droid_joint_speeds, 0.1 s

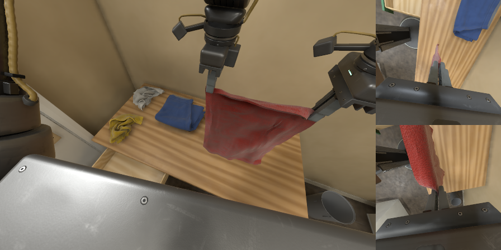R joints 148 38 -114 131 -71 42 101, 372 -249 1295, 0 0 -100, 99 -17 0, 5. L joints 136 3 -102 103 -69 42 93, 417 11 1298, 0 0 -100, 99 -17 0, 4. Torso joints 851. Base. Head 12 56. Camera 120 15 1534, 55 12 -83, 21 -98 0

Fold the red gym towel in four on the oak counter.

[0.00, 0.00, 0.00, 0.00, 0.00, 0.00, 0.00, 1.00, 0.00, 0.00, 0.00, 0.00, 0.00, 0.00, 0.00, 1.00, 0.000, 0.000, 0.000, 0.00, 0.00, 0.00]
